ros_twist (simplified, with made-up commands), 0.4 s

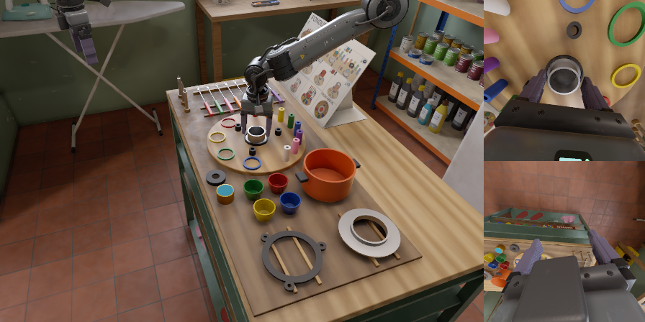R 554 -106 318, 0 0 -100, 0 -100 0, 94. L 164 191 62, 0 0 -100, 70 -71 0, 69. Base. Camera 745 921 735, -44 -61 -65, -81 58 0

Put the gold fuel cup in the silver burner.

right_twist: {linear: {x: 0.000, y: 0.000, z: 0.000}, angular: {x: 0.00, y: 0.00, z: 0.00}}
right_gripper: {position: 0.094}
left_twist: {linear: {x: 0.055, y: 0.036, z: 0.054}, angular: {x: 0.00, y: 0.00, z: -0.25}}
left_gripper: {position: 0.064}
cmd_vel: {linear: {x: 0.000, y: 0.000}, angular: {z: 0.000}}
